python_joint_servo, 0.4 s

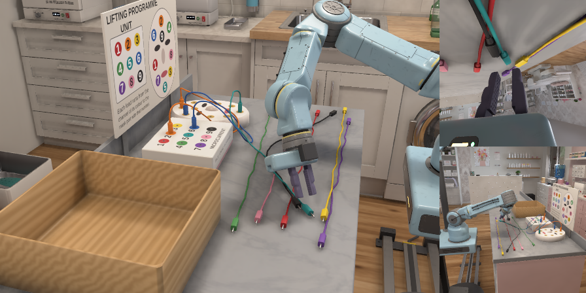R joints 20 68 75 114 -57 52 -72, 406 294 45, -35 45 -82, -78 -62 0, 20. Torso joints 507. Base. Camera 341 1142 554, 26 -86 -44, -96 -29 0
arm.servo_j([0.351, 1.181, 1.314, 1.998, -0.992, 0.910, -1.253])
arm.gripper.move(0.020)
torso.move(0.507)
base.move(0.000, 0.000, 0.000)

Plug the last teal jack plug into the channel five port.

arm.servo_j([0.315, 1.189, 1.274, 2.013, -1.010, 0.833, -1.176])
